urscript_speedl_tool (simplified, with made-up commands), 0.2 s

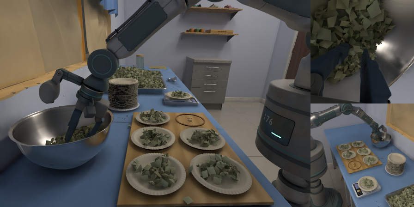R -245 280 464, -44 90 -6, -89 -45 -12, 36. Base. Camera 342, 1 33 94, 100 -3 0

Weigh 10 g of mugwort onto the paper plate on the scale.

speedl(in_tool([0.001, 0.008, 0.007, 0.00, 0.00, 0.00]), a=5)
rq_move(166)
set_base([0.000, 0.000, 0.00])
